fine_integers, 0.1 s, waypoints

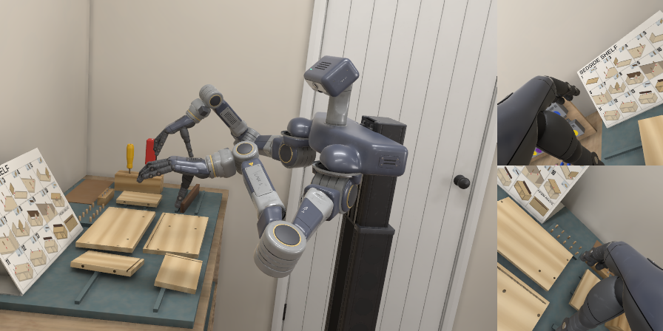R 498 -296 275, 0 0 -100, 100 0 0, 96, tips 15 -12 123, 21 106 124, 4 106 125, -13 107 122, -28 104 102. L 523 157 286, 57 0 -82, -82 0 -57, 96, tips 15 12 123, 21 -106 124, 4 -106 125, -13 -107 122, -28 -104 102. Base. Camera 484 1345 678, -15 -96 -25, -99 12 10
49816,-29573,27513,-22180,-22178,3,9600,1493,-1204,12306,2112,10563,12425,394,10631,12533,-1256,10667,12163,-2815,10435,10223,52259,15673,28553,-18702,18779,-5863,9600,1508,1199,12309,2107,-10566,12423,401,-10620,12530,-1251,-10690,12154,-2811,-10438,10221,0,0,0

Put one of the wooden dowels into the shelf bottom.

49826,-29635,27516,-22198,-22196,3,9600,1492,-1200,12307,2112,10562,12425,393,10631,12533,-1256,10666,12164,-2815,10434,10224,52245,15797,28575,-18707,18777,-5877,9600,1508,1199,12309,2107,-10565,12424,400,-10619,12530,-1251,-10691,12154,-2811,-10437,10222,2917,-4168,952
